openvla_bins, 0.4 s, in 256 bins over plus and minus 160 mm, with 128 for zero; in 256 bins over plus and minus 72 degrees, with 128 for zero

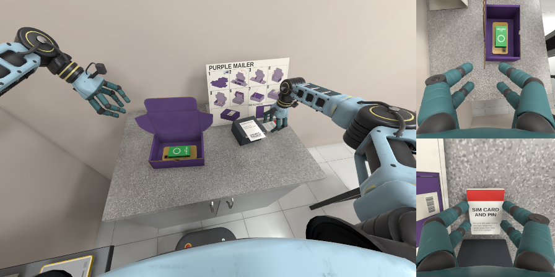R 335 -71 727, 0 61 79, 33 75 -57, 51, tips 19 -33 131, 19 34 131, -19 33 131, -19 -34 131. L -317 -115 502, 50 50 71, 8 79 -61, 39, tips 19 28 131, 19 -28 131, -19 -28 131, -19 28 131. Base. Camera 565, 0 -61 -79

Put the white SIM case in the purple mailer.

120 100 83 129 129 129 82 128 128 128 128 128 128 128 128 128 128 128 128 128 128 128 128 128 128 90 128 128 128 128 128 128 128 128 128 128 128 128 128 128 128
